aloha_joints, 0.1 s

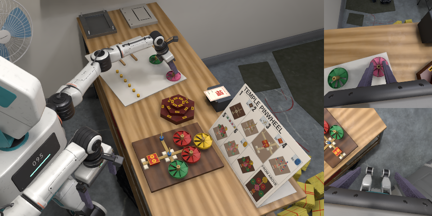R joints 121 7 -87 86 -59 98 -98, 372 32 236, 0 0 -100, 0 -100 0, 128. L joints 87 97 -84 42 89 -68 -3, 250 892 60, 25 32 -91, 80 -61 0, 32. Torso joints 257. Base. Camera 782 -337 1160, -31 62 -73, 90 44 0
[1.510, 1.696, -1.459, 0.735, 1.556, -1.194, -0.045, 0.25, 2.115, 0.122, -1.521, 1.506, -1.035, 1.710, -1.705, 1.00, 0.257, 0.000, 0.000, 0.000]

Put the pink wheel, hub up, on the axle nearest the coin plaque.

[1.506, 1.696, -1.471, 0.734, 1.569, -1.184, -0.046, 0.25, 2.115, 0.121, -1.521, 1.505, -1.035, 1.710, -1.705, 1.00, 0.257, 0.000, 0.000, 0.000]
